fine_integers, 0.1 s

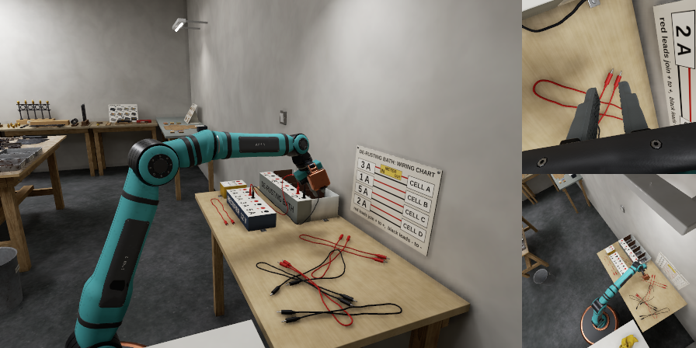R 930 17 186, 44 -19 -88, 83 -27 48, 24. Camera 76 -890 619, 51 81 -28, 85 -53 1
93008,1707,18555,21819,15713,3604,2358

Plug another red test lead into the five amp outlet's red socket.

94017,-4313,16046,25476,13653,4794,2358
